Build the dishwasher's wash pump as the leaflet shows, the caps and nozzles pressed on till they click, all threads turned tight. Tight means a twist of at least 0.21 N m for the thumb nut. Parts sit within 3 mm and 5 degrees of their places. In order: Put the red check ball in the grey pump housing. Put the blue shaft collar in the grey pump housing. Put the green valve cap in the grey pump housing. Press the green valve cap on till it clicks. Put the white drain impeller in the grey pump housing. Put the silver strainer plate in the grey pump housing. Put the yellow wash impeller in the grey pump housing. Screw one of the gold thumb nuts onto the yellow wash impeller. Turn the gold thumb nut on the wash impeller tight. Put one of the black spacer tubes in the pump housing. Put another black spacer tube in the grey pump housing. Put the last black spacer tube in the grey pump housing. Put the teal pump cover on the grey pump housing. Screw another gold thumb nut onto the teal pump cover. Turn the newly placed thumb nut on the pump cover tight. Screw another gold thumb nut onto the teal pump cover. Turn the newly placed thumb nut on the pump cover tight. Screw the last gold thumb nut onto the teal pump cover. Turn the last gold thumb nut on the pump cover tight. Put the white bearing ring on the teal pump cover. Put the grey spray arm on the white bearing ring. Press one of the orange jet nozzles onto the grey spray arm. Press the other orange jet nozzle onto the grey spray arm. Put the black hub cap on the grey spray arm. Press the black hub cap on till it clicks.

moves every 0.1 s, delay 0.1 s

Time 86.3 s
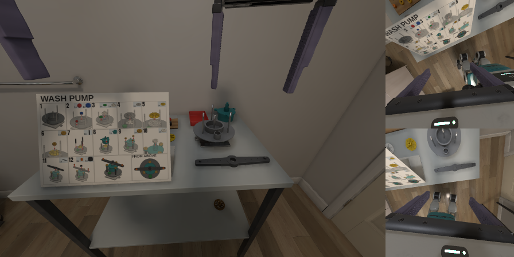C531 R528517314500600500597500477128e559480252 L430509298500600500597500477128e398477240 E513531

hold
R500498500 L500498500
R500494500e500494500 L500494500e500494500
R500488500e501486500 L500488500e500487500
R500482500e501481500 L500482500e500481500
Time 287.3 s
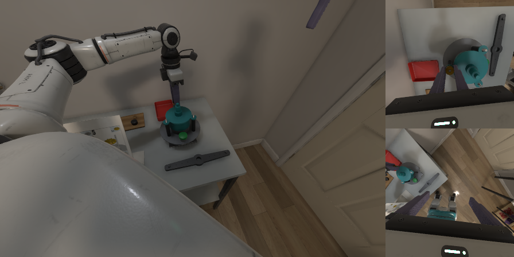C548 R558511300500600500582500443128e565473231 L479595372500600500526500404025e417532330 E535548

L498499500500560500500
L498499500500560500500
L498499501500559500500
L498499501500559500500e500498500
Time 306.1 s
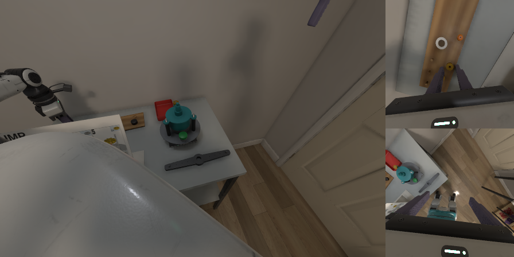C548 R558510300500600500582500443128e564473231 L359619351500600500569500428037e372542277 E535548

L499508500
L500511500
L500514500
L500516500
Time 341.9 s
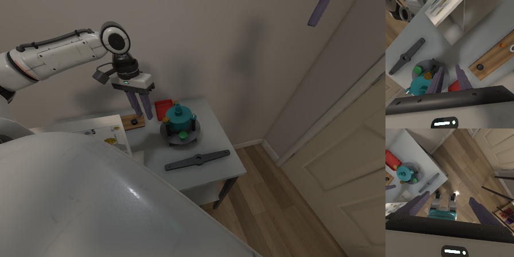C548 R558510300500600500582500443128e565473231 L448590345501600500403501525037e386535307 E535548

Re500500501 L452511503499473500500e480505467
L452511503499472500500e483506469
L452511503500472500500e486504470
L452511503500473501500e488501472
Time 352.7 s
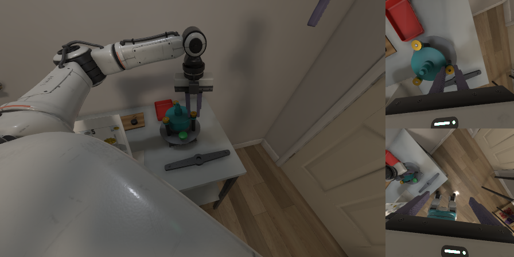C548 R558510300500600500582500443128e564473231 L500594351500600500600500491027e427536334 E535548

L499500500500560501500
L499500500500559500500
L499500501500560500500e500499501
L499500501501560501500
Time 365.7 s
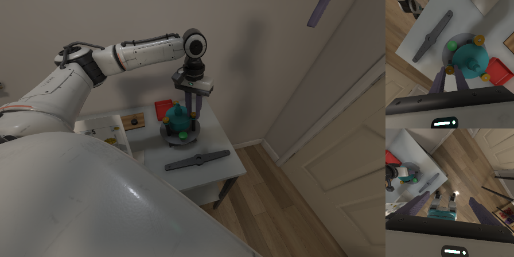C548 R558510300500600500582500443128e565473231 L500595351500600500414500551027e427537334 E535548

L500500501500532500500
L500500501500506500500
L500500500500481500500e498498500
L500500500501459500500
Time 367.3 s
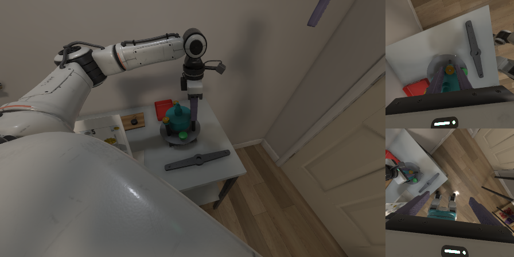C548 R558510300500600500582500443128e565473231 L500594351500600500518501402037e427536334 E535548

L500500500500440499500
L500500500500440499500e499498501
L500500500499440500500
L500500500499440500500
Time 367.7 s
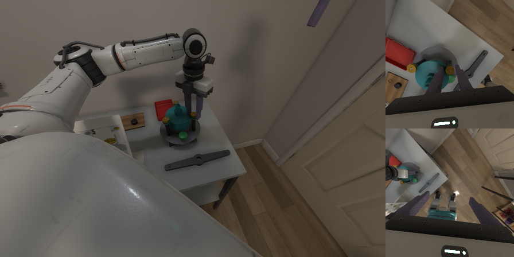C548 R558510300500600500582500443128e565473231 L500594351500600501588500453037e427536334 E535548

L500500500500441500500
L500500500500441500500e499499501
L500500499500440500500
L500500500500440500500
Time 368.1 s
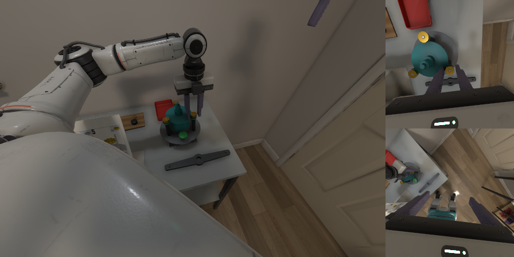C548 R558510300500600500582500443128e565473231 L500594351500600500592500540037e428536334 E535548

L500500500500442500477e499499501
L500500500500453500500
L500500500500466499500
L500500500500481499500
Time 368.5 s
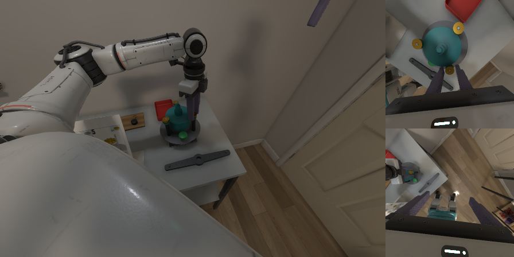C548 R558510300500600500582500443128e565473231 L500594351500600500539500592037e428536334 E535548

hold
hold
hold
hold
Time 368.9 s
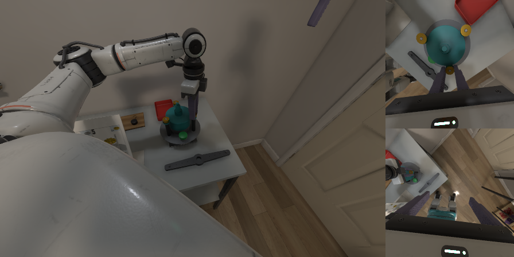C548 R558510300500600500582500443128e565473231 L500594351500600500528500596027e427536334 E535548

hold
L500500500500513501500
L500500500500527501500
L500500500500542500500e500499501
L500500500500553500500
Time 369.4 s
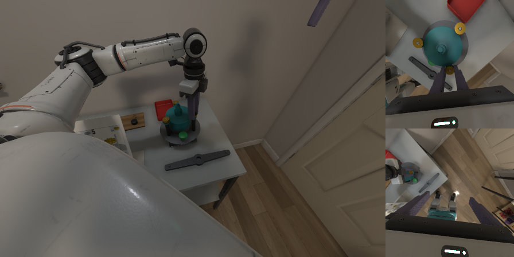C548 R558510300500600500582500443128e565473231 L500594351500600500546500589026e428537334 E535548

L500500500500559500500
L500501500500560500500e499499500
L500501500500560500500
L500501500500560500500
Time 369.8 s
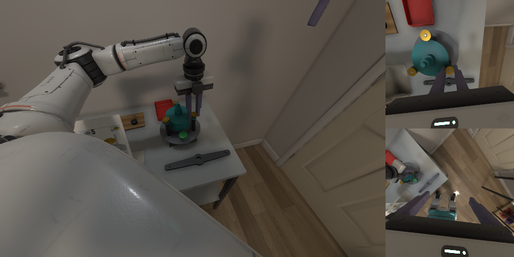C548 R558510300500600500582500443128e565473231 L500594351500600500597500524025e427536334 E535548

L500501500500560500500
L500501500500560500500e499498501
L499501500500560500500
L499501500500559500500
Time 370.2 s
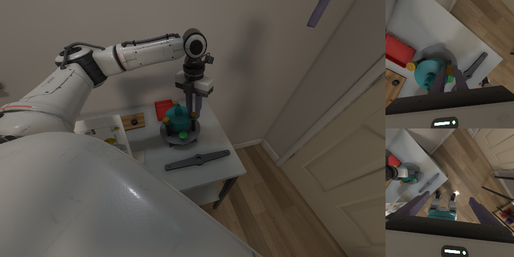C548 R558510300500600500582500443128e565473231 L500595351500600500579500439025e428536334 E535548

L499501500500559500500
L499501500500560500500
L499501500500560500500e498499500
L499501500500560500500
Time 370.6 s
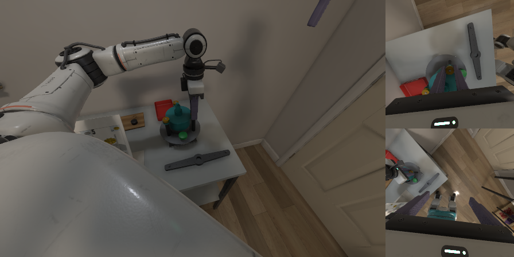C548 R558510300500600500582500443128e565473231 L500595351500600500502500400025e428537334 E535548

L499501501500560500500
L499501501500560500500e499499500
L499501501500560500500
L499500501500560500500
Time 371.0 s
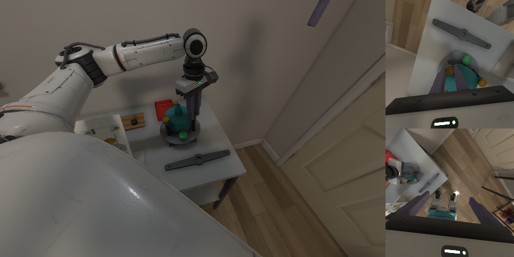C548 R558510300500600500582500443128e565473231 L500595351500600500423500436025e428537334 E535548

L499500501500559500500
L499500501500559500500e498499500
L500501501500560500500
L500501501500558500512
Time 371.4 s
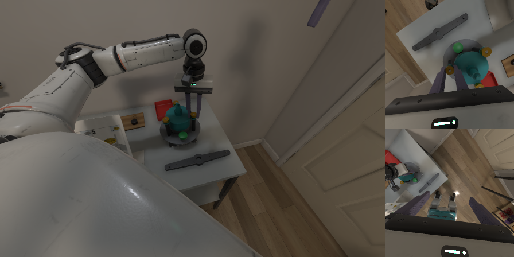C548 R558510300500600500582500443128e565473231 L500595351500600500402500520025e427537334 E535548

L500501501500547500500
L500500501500532500500e498498500
L500500501500506500500
L500500500500481500500
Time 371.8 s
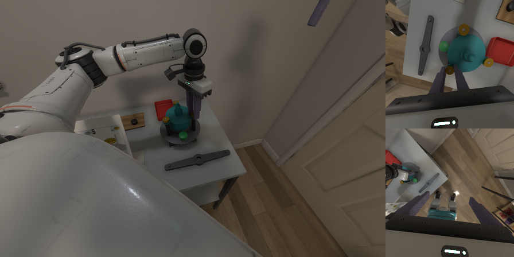C548 R558510300500600500582500443128e565473231 L500595351500600500438500578037e427537334 E535548

L501500500500460500500
L500500500500446500500
L500500500500441500500e499498500
L500500500500440500500
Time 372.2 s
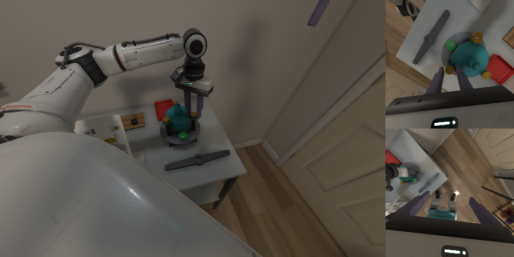C548 R558510300500600500582500443128e565473231 L500595351500600500407500537037e428537334 E535548

L500500500500440500500
L500500500500440500500
L500500500500440500500e498499500
L500500500500441500500
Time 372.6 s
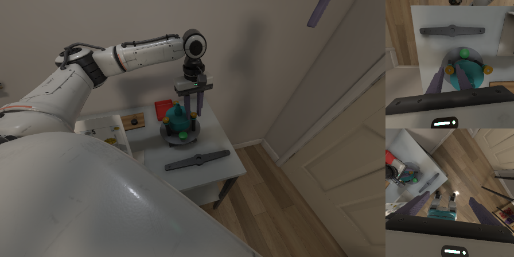C548 R558510300500600500582500443128e565473231 L500595351500600500413500450037e427537334 E535548

L500500500500441500500
L500500500500440500500e500498501
L500500500500440500500
L500500500500440500500
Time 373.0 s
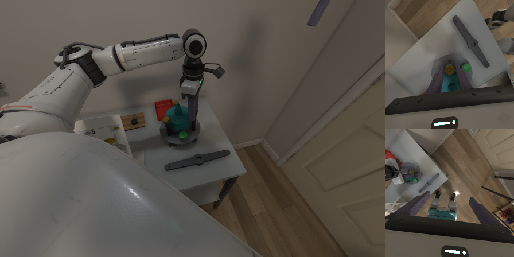C548 R558510300500600500582500443128e565473231 L500595351500600500485500401037e427536334 E535548

L500500500500440500500
L500500500500440500500e500498501
L500500500499440500500
L500500500499441500500
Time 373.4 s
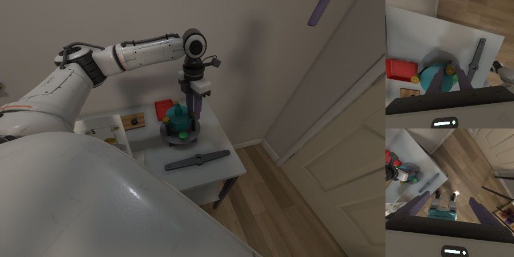C548 R558510300500600500582500443128e565473231 L500595351500600501568501427037e427536334 E535548

L500500500500441500500
L500500500500440500500e499498501
L500500499500440500500
L500500500500440500500
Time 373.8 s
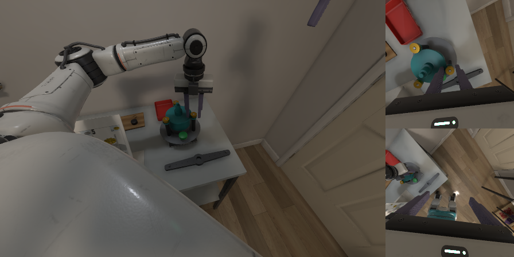C548 R558510300500600500582500443128e565473231 L500595351500600500600500507037e427536334 E535548

L500500500500440500500
L500500500500442499477e499498501
L500500500500453500500
L500500500500466500500
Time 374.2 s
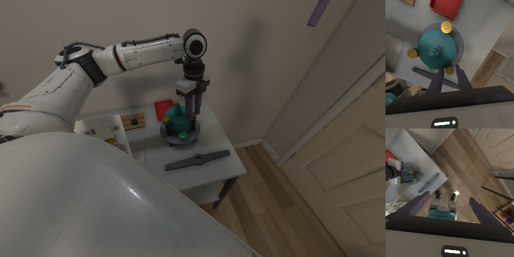C548 R558510300500600500582500443128e565473231 L500595351500600500557500582037e427536334 E535548

L500500500500482500500
L500500500500494500500
hold
hold
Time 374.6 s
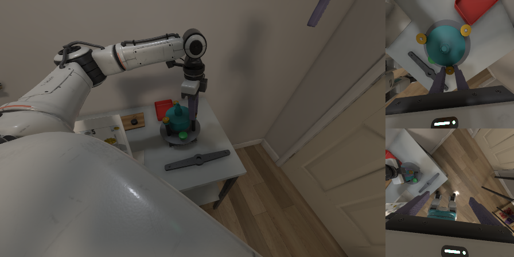C548 R558510300500600500582500443128e565473231 L500595351500600500528500596027e427536334 E535548

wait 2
L500500500500512500500
L500500500500525500500
L500500500500539500500
L500500500500550500500e500499501
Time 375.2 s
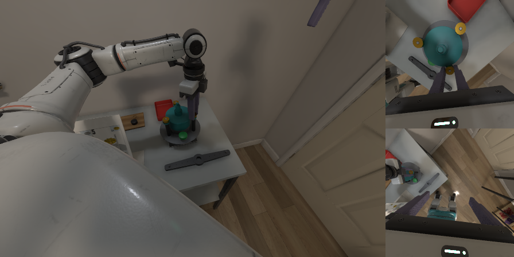C548 R558510300500600500582500443128e565473231 L500595351500600500545500589027e427536334 E535548

L500500500500554500500
L500500500500555500500
L500500500500556500500
L500500500500556500500e499498500
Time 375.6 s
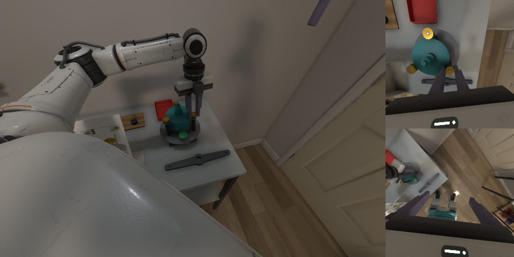C548 R558510300500600500582500443128e564473231 L500595351500600500595500532027e427537334 E535548

L500500500500555500500
L500500500500555500500
L499500500500556500500
L499500500500556500500e499498501
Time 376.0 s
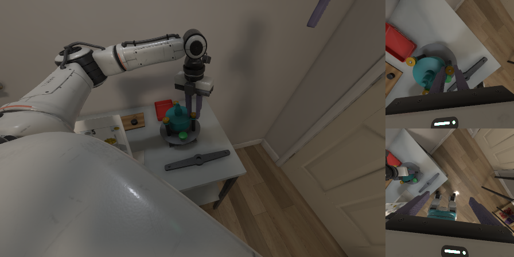C548 R558510300500600500582500443128e565473231 L500595351500600500587500451027e428537334 E535548

L499500500500555500500
L499500500500555500500
L499500500500556500500
L499500500500556500500
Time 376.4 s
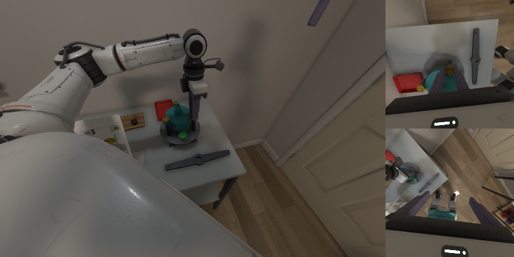C548 R558510300500600500582500443128e564473231 L500595351500600500522500402027e427537334 E535548

L499500500500555500500e499498500
L499500501500554500500
L499500501500546500500
L499500501500537500500
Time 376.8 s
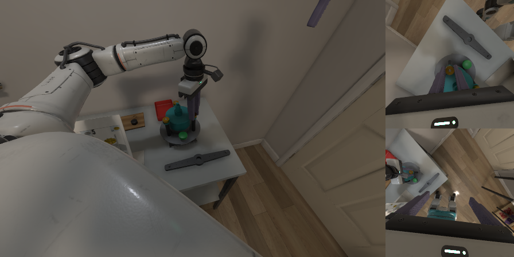C548 R558510300500600500582500443128e565473231 L500595351500600500443500418027e427537334 E535548

L499500501500533500500
L499500501500532500500
L499500501500532500500e499496501
L499500501500532500500
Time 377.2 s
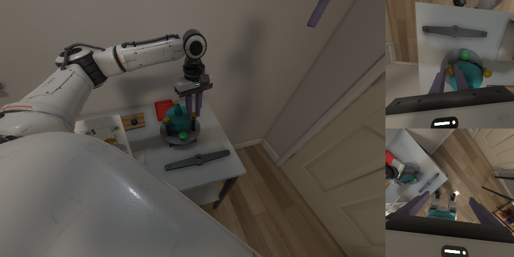C548 R558510300500600500582500443128e565473231 L500595351500600500409500458027e427537334 E535548

L499500501501532500500
L499500501501533500500
L500500500500533500500
L500500500500533500500
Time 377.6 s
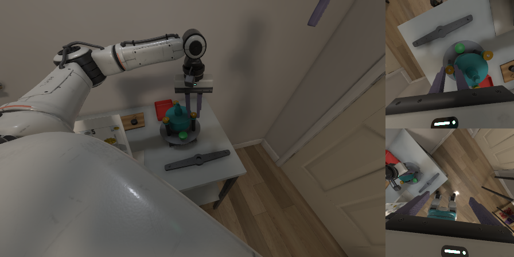C548 R558510300500600500582500443128e565473231 L500595351500600501400500505027e427536334 E535548

L500500500500532500500
L499500500500533500500
L499500500500534500500
L500500500500494500500
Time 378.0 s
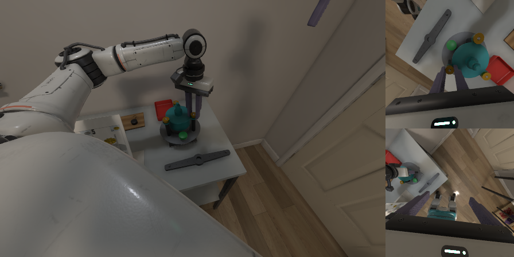C548 R558510300500600500582500443128e564473231 L500595351500600500414500550026e427537334 E535548

hold
hold
hold
hold
L500500501500509500500
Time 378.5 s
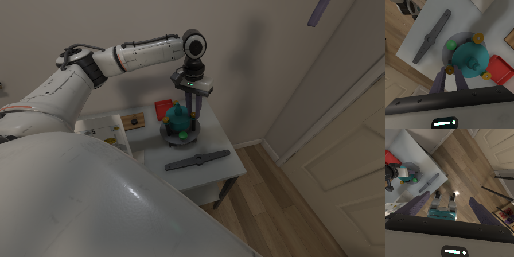C548 R558510300500600500582500443128e565473231 L500595351500600500411500546025e427538334 E535548

L500500501500517500500
L500500501500520500500
L499500500500519500500
L499500500500515500500
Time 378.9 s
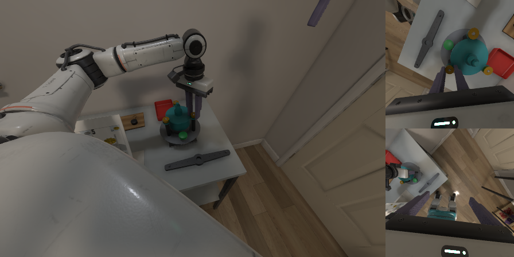C548 R558510300500600500582500443128e564473231 L500595351501600500421501561027e427538334 E535548

L499500500500511501500
L499500500500507501500
hold
hold
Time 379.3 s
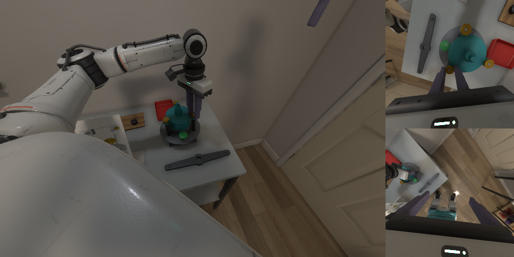C548 R558510300500600500582500443128e564473231 L500595351500600500431500573027e428538334 E535548

L499500500501501500510
hold
hold
hold
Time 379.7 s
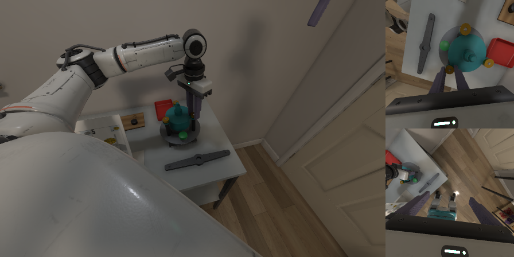C548 R558510300500600500582500443128e564473231 L500595351500600500432500573027e427538334 E535548

hold
hold
L500495500
L499488500e500492501
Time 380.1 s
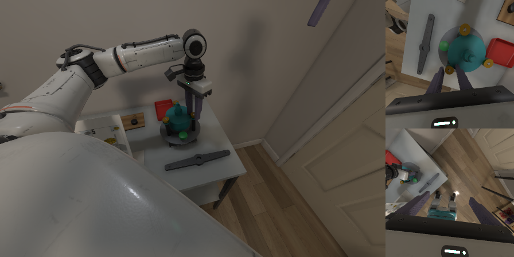C548 R558510300500600500582500443128e565473231 L500595351500600501432500574037e427538334 E535548

L497477501500498500500e500489500
L494468501500496500500e497488499
L486463502499491500500e491486497
L478463503499487500500
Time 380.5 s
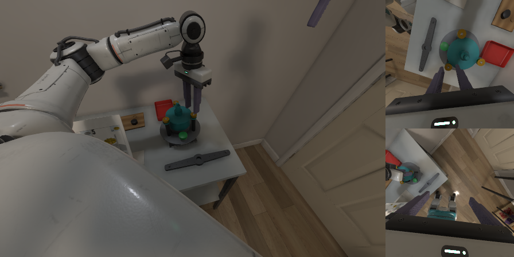C548 R558510300500600500582500443128e565473231 L498584351500600501429500571037e427534334 E535548

L468470504500481500500
L460479505500477500511
L454490506499474500500
L452498506499472500500
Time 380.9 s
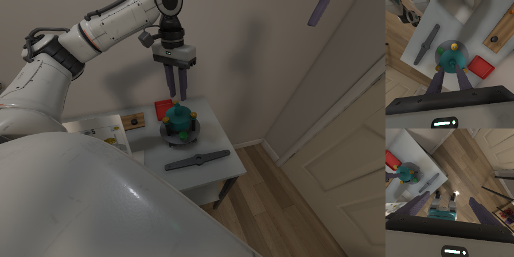C548 R558510300500600500582500443128e565473231 L483572353501600500411501546037e418530330 E535548

L451504506500471501500
L451508506500471501500
L452513507499471501500
L452516507499472500500
